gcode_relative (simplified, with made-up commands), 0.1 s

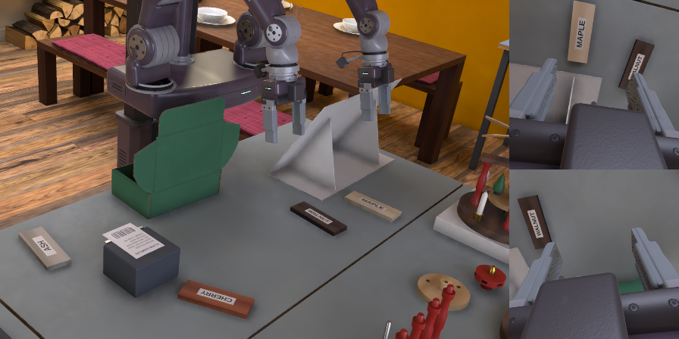R 479 -133 287, 24 -1 -97, 0 -100 1, 79. L 497 199 276, 28 0 -96, 10 -99 3, 79. Base. Camera 1303 -1143 845, -59 67 -45, 70 70 12

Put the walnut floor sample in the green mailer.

T1 G91 G1 X-3.2 Y21.1 Z-20.2 A0.1 B1.5 C0.0 S79.4
T2 G91 G1 X4.4 Y4.3 Z-25.5 A0.1 B2.5 C0.0 S79.4
